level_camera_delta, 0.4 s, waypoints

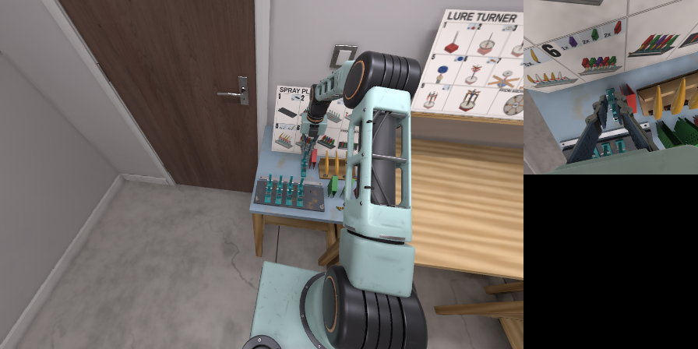R 204 667 617, 1 100 0, 99 -1 -14, 16. Base. Camera 741, 0 81 59, 100 0 0

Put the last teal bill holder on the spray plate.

R500499500500500500484 B500500500
